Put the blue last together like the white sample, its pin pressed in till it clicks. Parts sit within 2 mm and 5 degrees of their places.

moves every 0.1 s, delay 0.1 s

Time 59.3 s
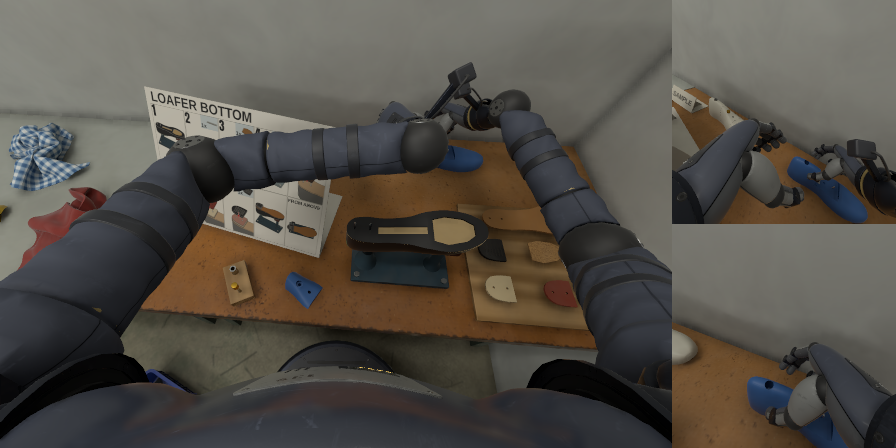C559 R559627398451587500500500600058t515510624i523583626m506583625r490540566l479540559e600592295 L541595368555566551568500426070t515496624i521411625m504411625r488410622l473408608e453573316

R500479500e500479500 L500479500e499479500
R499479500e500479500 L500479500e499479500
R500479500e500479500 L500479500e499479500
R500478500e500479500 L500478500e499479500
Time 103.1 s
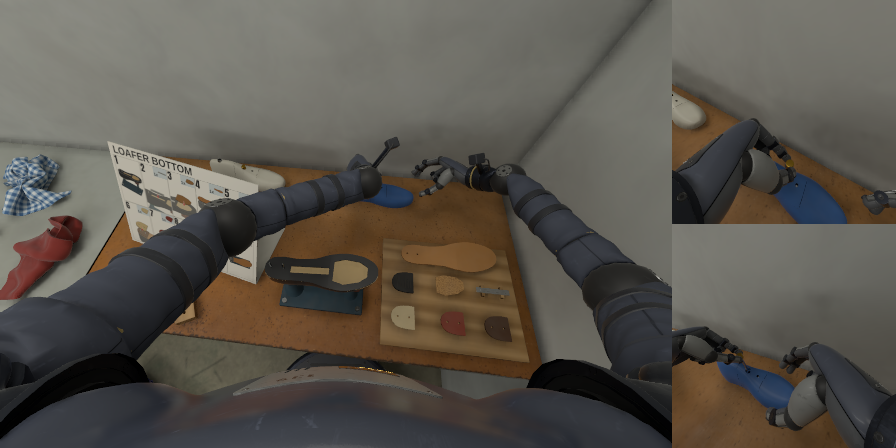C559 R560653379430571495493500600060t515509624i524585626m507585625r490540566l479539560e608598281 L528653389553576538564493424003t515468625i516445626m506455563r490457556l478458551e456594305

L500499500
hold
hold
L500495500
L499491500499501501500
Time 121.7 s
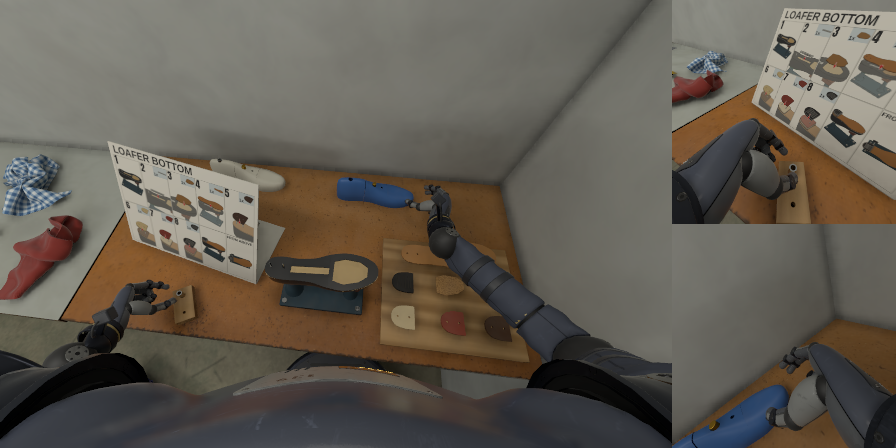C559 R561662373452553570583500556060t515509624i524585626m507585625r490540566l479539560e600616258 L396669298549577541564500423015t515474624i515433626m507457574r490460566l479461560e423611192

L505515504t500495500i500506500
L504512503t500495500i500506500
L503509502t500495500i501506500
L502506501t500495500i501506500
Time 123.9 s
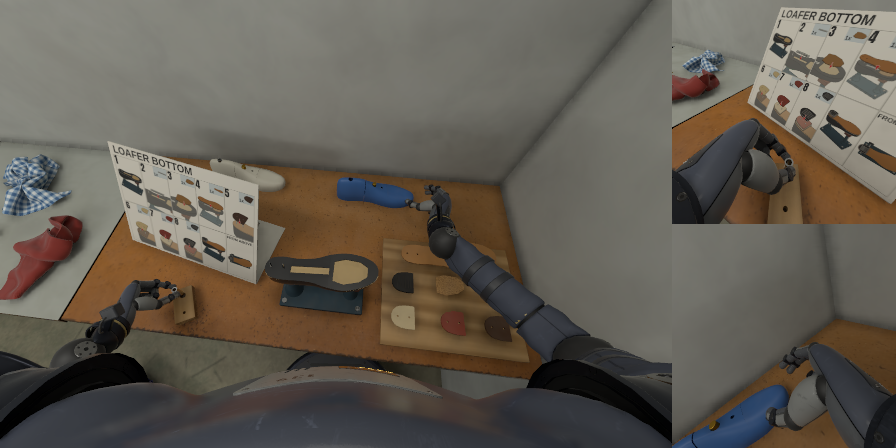C559 R561662373452553570583500556060t515509624i524585626m507585625r490540566l479539560e600616258 L398663301551575542564500423002t515466624i516443625m507456563r490459557l478459551e422611191

L501449515504502495500r500498499
L502449518504502495500
L504450521503502495500e484501512
L506451523503502495500
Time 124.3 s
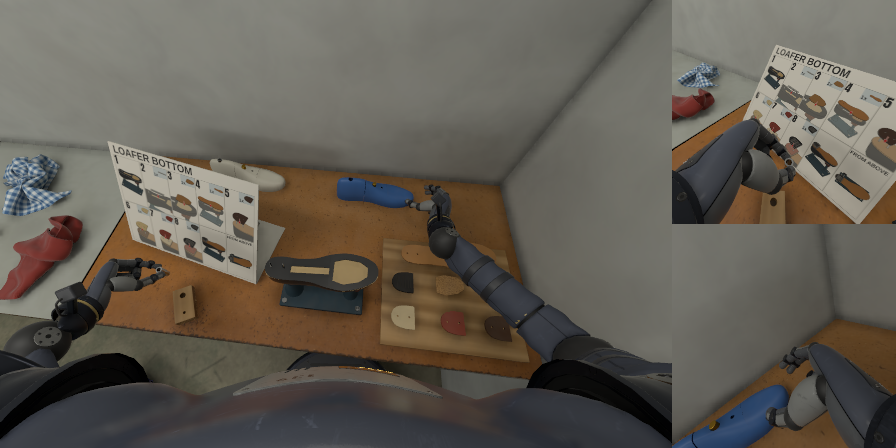C559 R561662373452553570583500556060t515509624i524585626m507585625r490540566l479539560e600616258 L398641308557569545562500421002t515466624i516443625m507455563r490457556l478458551e415609194

L509452524503503496500
L511453526503503496500
L514455528503502497500
L517457529502502498500
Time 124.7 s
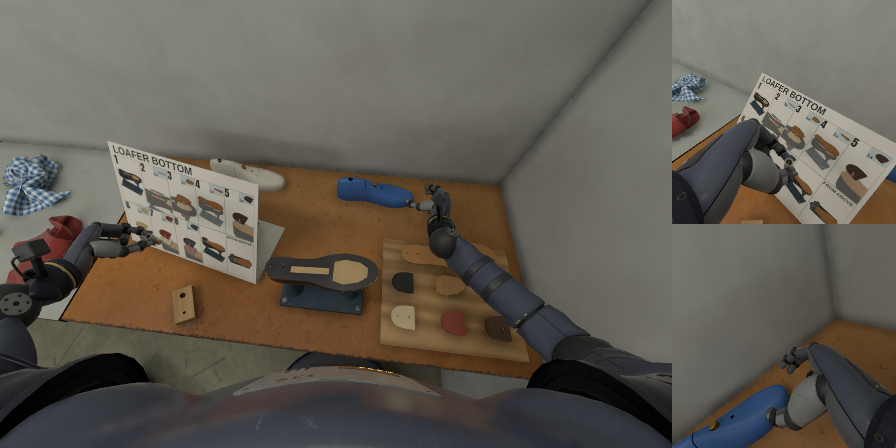C559 R561662373452553570583500556060t515509624i524585626m507585625r490540566l479539560e600616258 L403620319563564545559500419002t515466624i516443625m507455563r490457556l478458551e406610203

L521460531501502498500
L524463532501502499500
L528467533501502500500
L532471533500502500500
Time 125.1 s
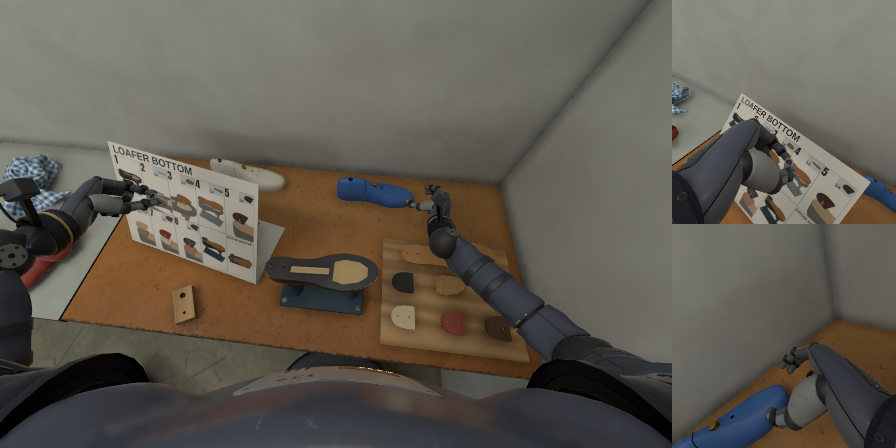C559 R561662373452553570583500556060t515509624i524585626m507585625r490540566l479539560e600616258 L412604332565562544556500417002t515466624i516443625m507455563r490457556l478458551e397611221

L536476534499502501500
L538481534499502502500
L541487534499502502500
L543492533498503503500
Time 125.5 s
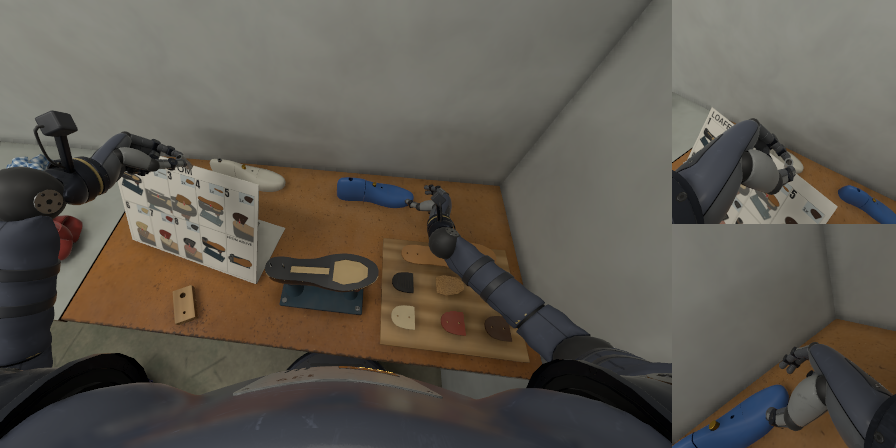C559 R561662373453553570583500556060t515509624i524585626m507585625r490540566l479539560e600616258 L427594347565564541554500416002t515466624i516443625m507455563r490457556l478458551e393610245

L545497531498503504500
L546503530498502504500
L547508528498502504500
L547512526498502505500
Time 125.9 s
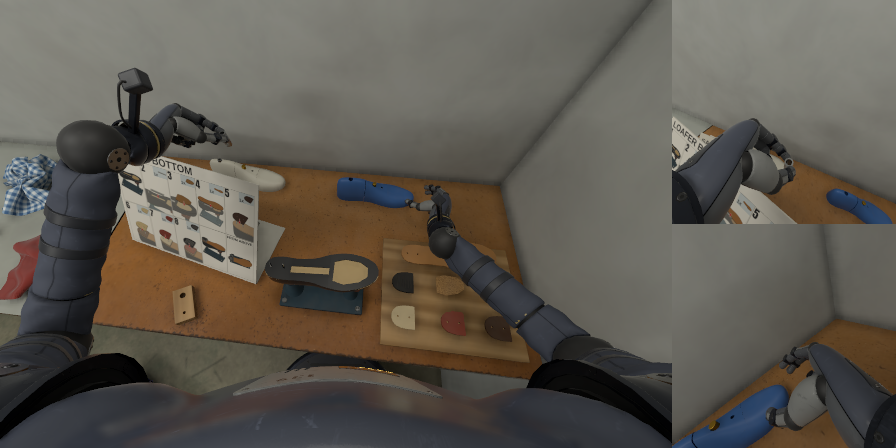C559 R561662373453553570583500556060t515509624i524585626m507585625r490540566l479539560e600616258 L447594361563569537550500414002t515466624i516443625m507455563r490457556l478458551e401610266

L547516525497502505500
L546519524497502505500
L545523522498502505500
L544526520499501504500
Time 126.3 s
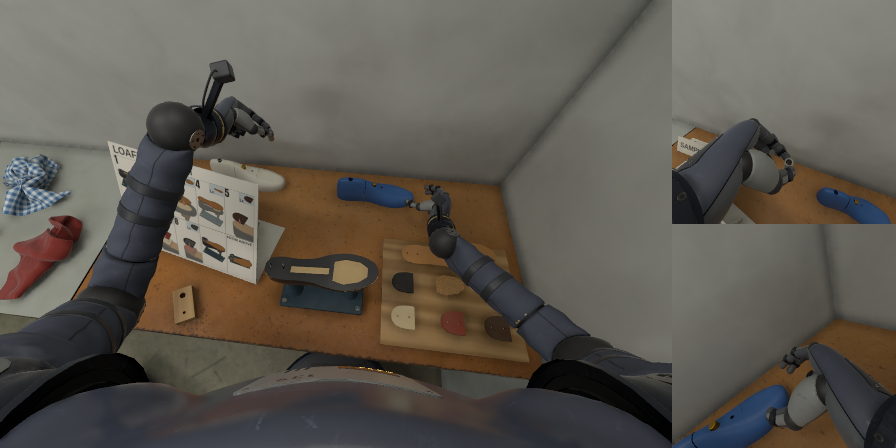C559 R561662373453553570583500556060t515509624i524585626m507585625r490540566l479539560e600616258 L466602372559575531548500412002t515466624i516443625m507455563r490457556l478458551e415612279

L543529518
L542531516500500500500
L540534515e529504506
L539536514e518498510
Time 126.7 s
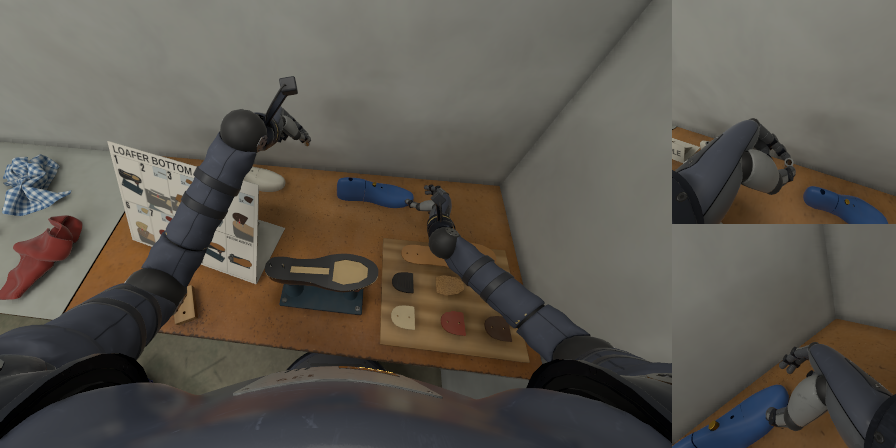C559 R561662373452553570583500556060t515509624i524585626m507585625r490540566l479539560e600616258 L485615381557577530547500412002t515466624i516443625m507455563r490457556l478458551e429614284

L537539513e510493513
L534541512e516496510
L531543511e525501504
L528545508e529504500
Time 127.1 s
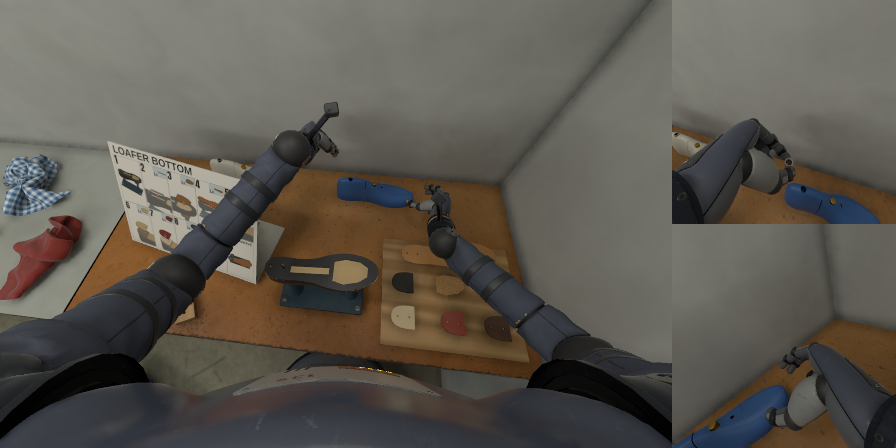C559 R561662373452553570583500556060t515509624i524585626m507585625r490540566l479539560e600616258 L501631387557577530547500412002t515466624i516443625m507455563r490457556l478458551e437612288

L522546506e526504498
L515545503e521503497
L508535501
L502522500
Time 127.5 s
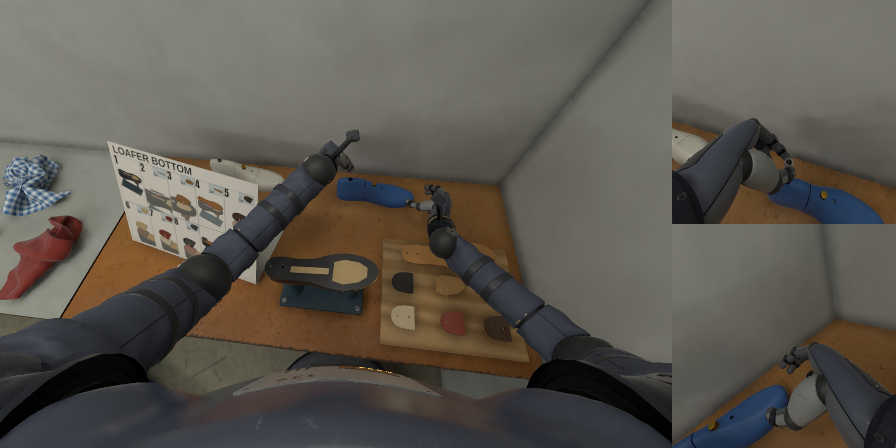C559 R561662373452553570583500556060t515509624i524585626m507585625r490540566l479539560e599616258 L510650390557577530547500412002t515466624i516443625m507455563r490457556l478458551e446613288

L499511500
hold
hold
hold
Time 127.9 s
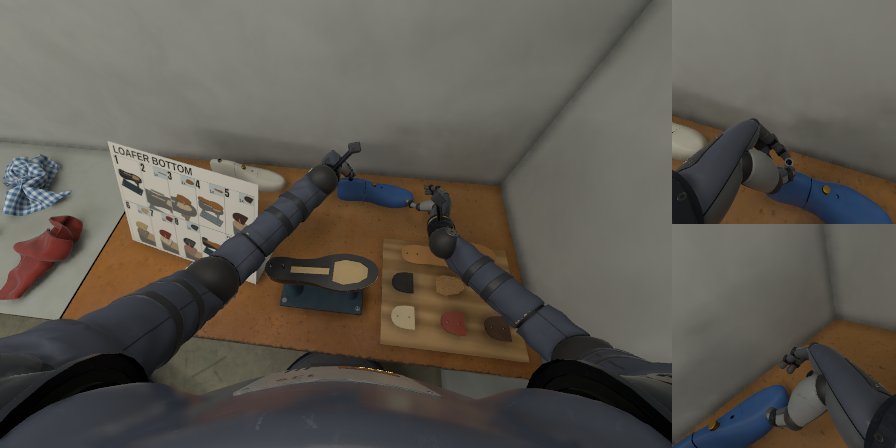C559 R561663373452553570583500556060t515509624i524585626m507585625r490540566l479539560e600616258 L510654390557576530547500412002t515466624i516443625m507455563r490457556l478458551e447613287

hold
L499500499
L499501499500500499500
L499502500500500498500
L499503500500500498500
L499504500
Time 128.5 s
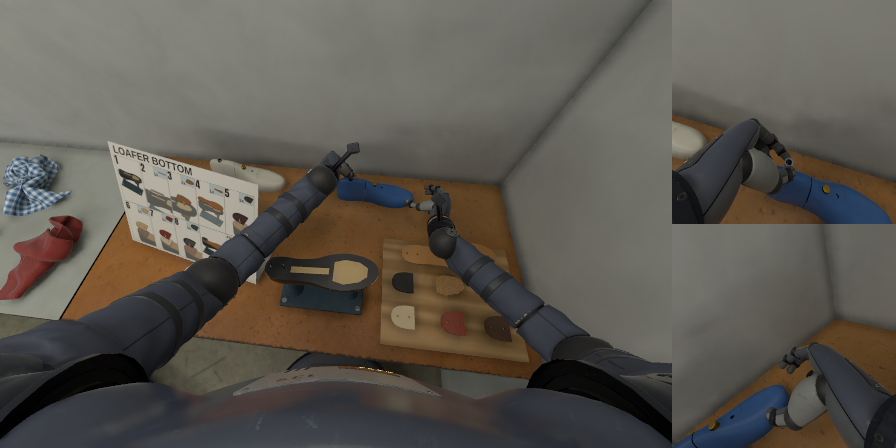C559 R561663373452553570583500556060t515509624i524585626m507585625r490540566l479539560e600616258 L510655390558575530547499412002t515466624i516443625m507455563r490457556l478458551e446614287

L499505500t502490497
L500505500
L500505500
L500503500
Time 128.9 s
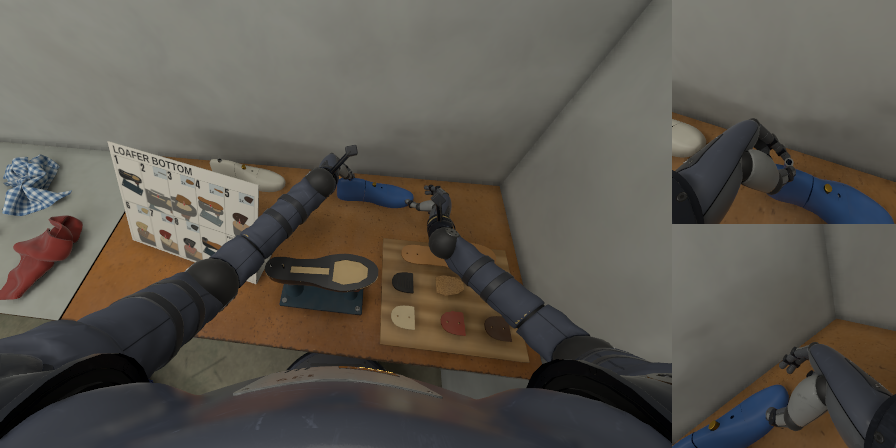C559 R561663373452553570583500556060t515509624i524585626m507585625r490540566l479539560e600616258 L509657390559575530547499412002t516466624i516443625m507455563r490457556l478458551e447614287

L500501499
hold
L500500500
hold
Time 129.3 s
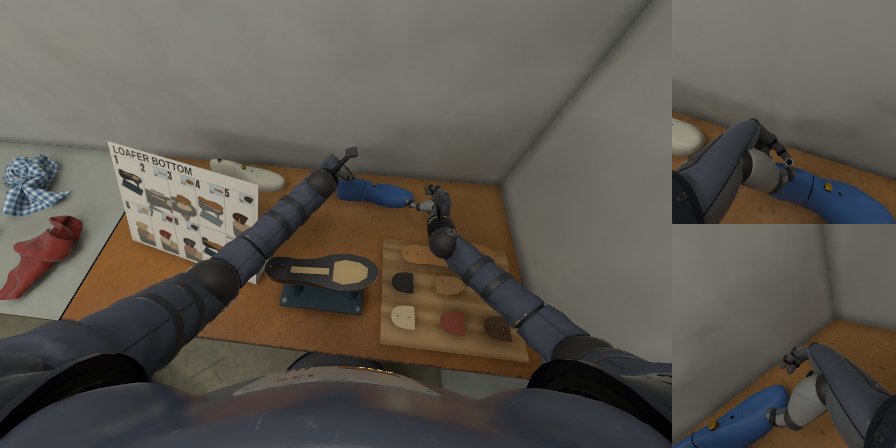C559 R561663373452553570583500556060t515509624i524585626m507585625r490540566l479539560e600616258 L509658389559575530547499412002t516466624i516443625m507455563r490457556l478458551e447614287

L500500500
L500503500
L500507500
L500510500
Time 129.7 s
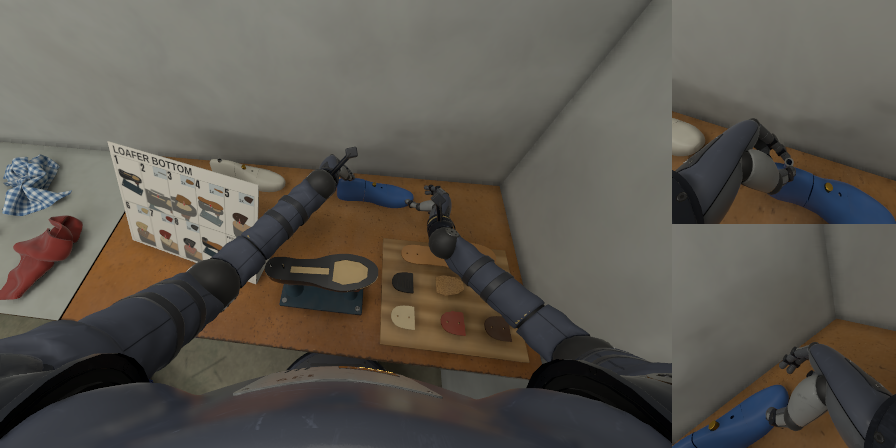C559 R561663373452553570583500556060t515509624i524585626m507585625r490540566l479539560e600616258 L509659390559575530547499412002t516466624i516443625m507455563r490457556l478458551e448614287

L500511499
L500509499
L500505500
L500502500
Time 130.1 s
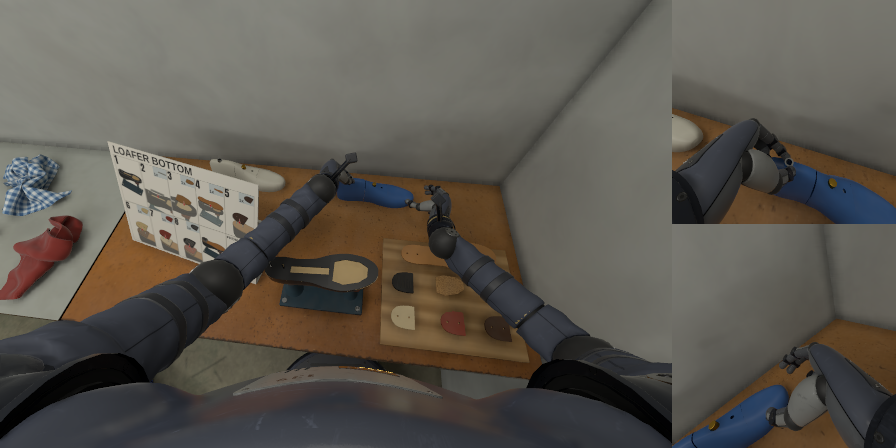C559 R561663373452553570583500556060t515509624i524585626m507585625r490540566l479539560e600616258 L509663389559575530547499412002t516466624i516443625m507455563r490457556l478458551e449614286

hold
hold
Lt501495499i501505499
Lt501500500i500501500
Lt500502500i500499500
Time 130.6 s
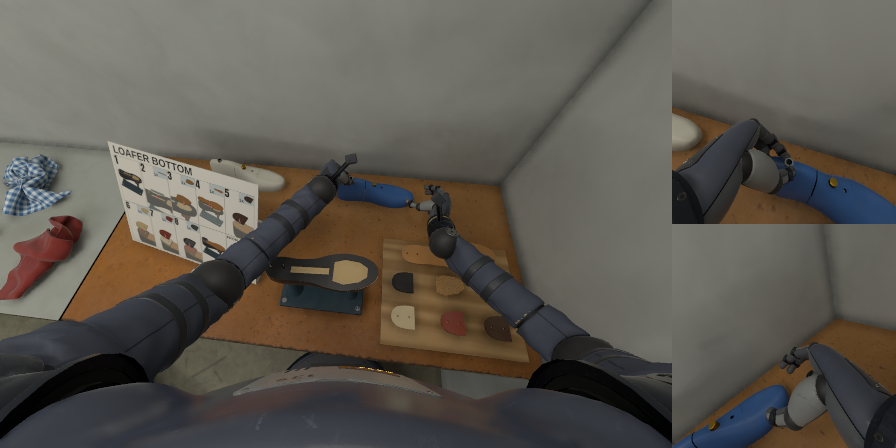C559 R561663373452553570583500556060t515509624i524585626m507585625r490540566l479539560e600616258 L509663390559575530547499412003t516467624i516442626m507455563r490457556l478458551e449614286

Lt500503500i500498500
Lt500503500i500496500
Lt500507500i499491500m500500502r500501502l500501501
Lt500515500i499483499m500501505r500503503l500502505
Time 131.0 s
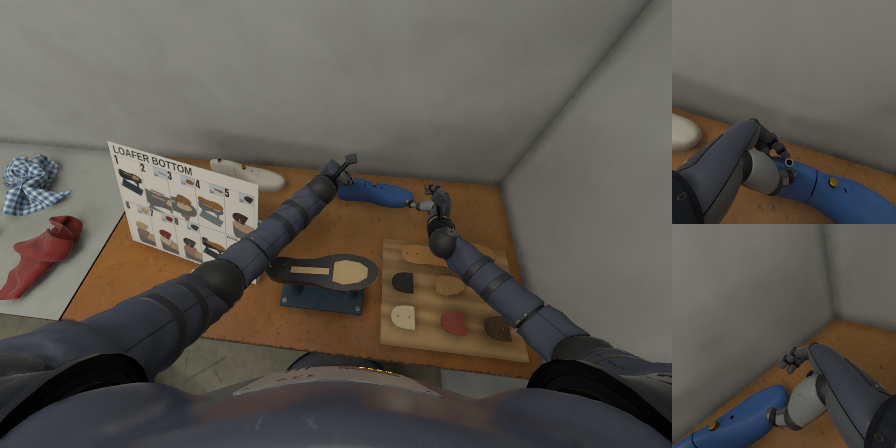C559 R561663373452553570583500556060t515509624i524585626m507585625r490540566l479539560e600616258 L509663390559575530547499412008t516470624i516439626m507455563r490457556l478458551e449614286

Lt499522500i499477499m500501504r500502506l500501504
Lt500523500i500476500m500501507r500501504l501502504
Lt500515500m499500506l501501504
Li500493500m499500505r500500502l501501504
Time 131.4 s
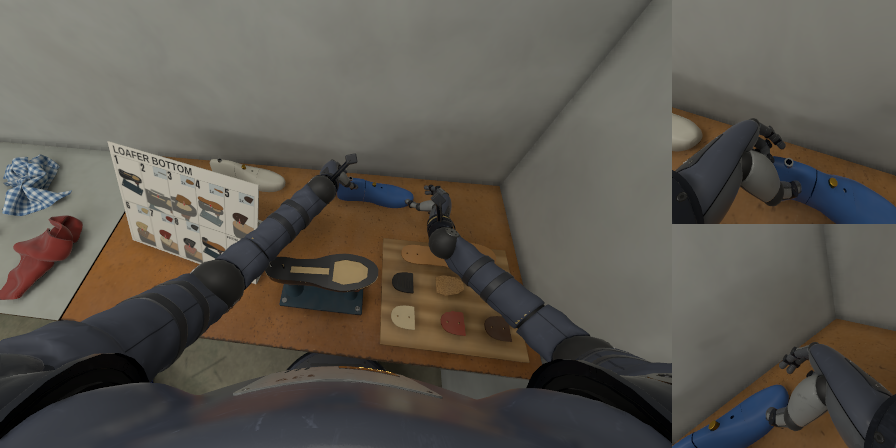C559 R561663373452553570583500556060t515509624i524585626m507585625r490540566l479539560e600616258 L509663390559575530547499412045t515494625i515412626m507457570r490460561l479461556e449614286

Lm500500503r500500502
Lr500500502
Lr500500502
L499498500r500500502
L497493499r500500502
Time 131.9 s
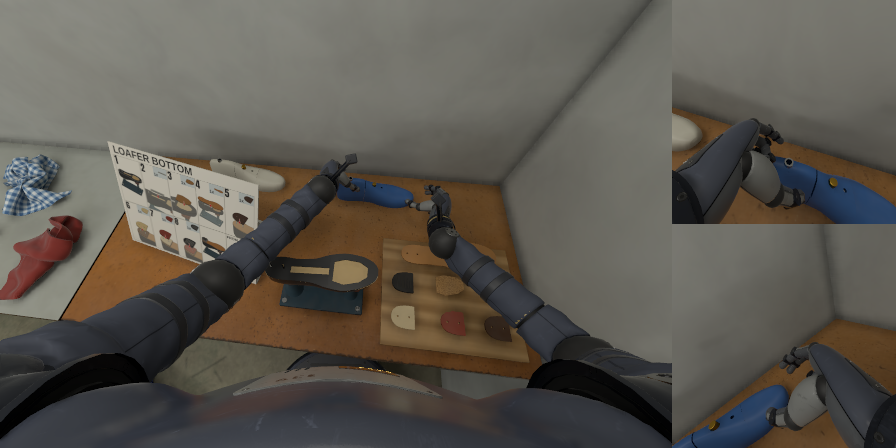C559 R561663373452553570583500556060t515509624i524585626m507585625r490540566l479539560e600616258 L509663390559575530547499412051t515498624i515408626m506457574r490460564l479461559e449614286

L495485496500500499500
L492475492e481504495
L489466486501500499500e475505492
L488459479e473506488
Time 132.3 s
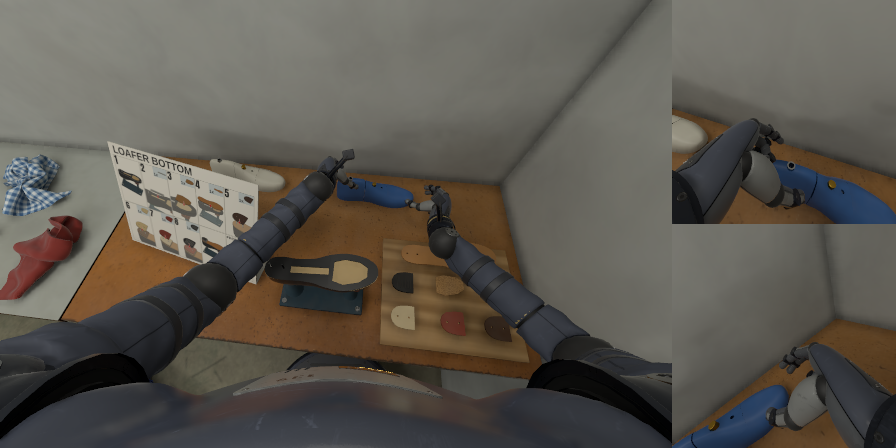C559 R561663373452553570583500556060t515509624i524585626m507585625r490540566l479539560e600616258 L507655387559574531547499412051t515498624i515408625m506457574r490460566l479461559e441616284

L488457473e474506487
L488457471e476504489
L489463475500500501500
L492472483
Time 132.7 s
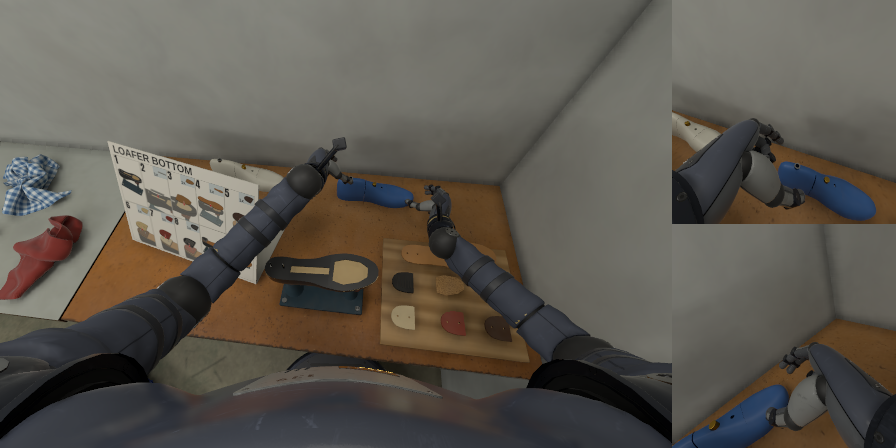C559 R561662373452553570583500556060t515509624i524585626m507585625r490540566l479539560e600616258 L502636376559574532547499412051t515498625i515408625m506457574r490460566l479461559e432618278

L495484491
L498493497
hold
hold
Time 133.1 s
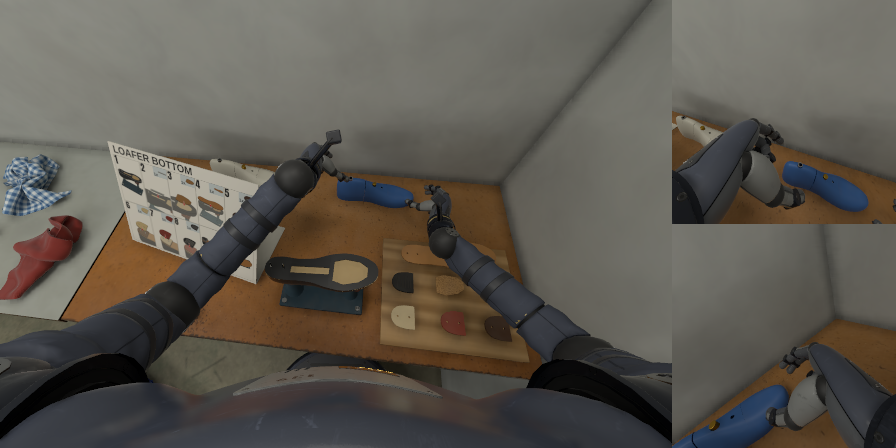C559 R561662373452553570583500556060t515509624i524585626m507585625r490540566l479539560e600616258 L500630372559574532547500412051t515498625i515408625m506457574r490460566l479461559e430618278

hold
hold
hold
hold
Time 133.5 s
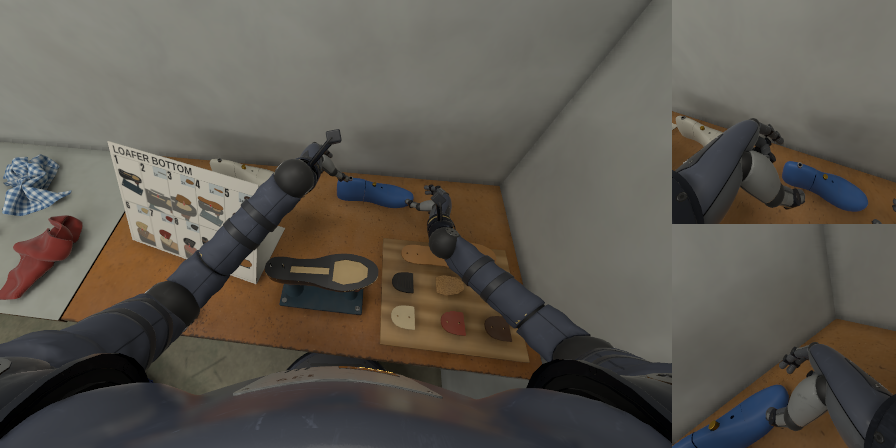C559 R561662373452553570583500556060t515509624i524585626m507585625r490540566l479539560e600616258 L500630372559574531547500412051t515498625i515408625m506457574r490460566l479461559e430618278

hold
hold
hold
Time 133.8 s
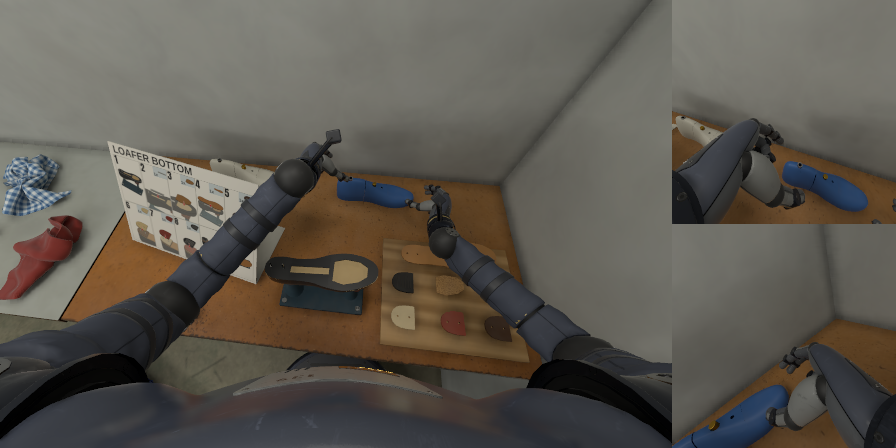C559 R561662373452553570583500556060t515509624i524585626m507585625r490540566l479539560e600616258 L500630372559574531547500412051t515498625i515408625m506457574r490460566l479461559e430618278

hold
hold
hold
hold
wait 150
done
